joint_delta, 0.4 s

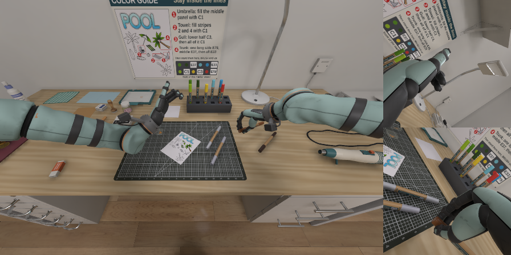R joints 106 80 -87 104 99 -43 37, 634 -198 79, 2 13 -99, 87 48 8, 7, tips 13 28 104, 19 48 105, 5 48 105. L joints 123 57 -124 106 -46 -76 -65, 616 28 228, -4 -91 42, -100 2 -5, 0, tips 55 -80 67, 19 -57 83, 4 -59 87. Torso joints 89. Base. Head 0 23. Camera 275 0 431, 72 0 -69, 0 -100 0

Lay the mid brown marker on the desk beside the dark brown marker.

R440509516453608482241493t501514495i499493498m499492496 Lt499499500i500500500m500500500 B500500500
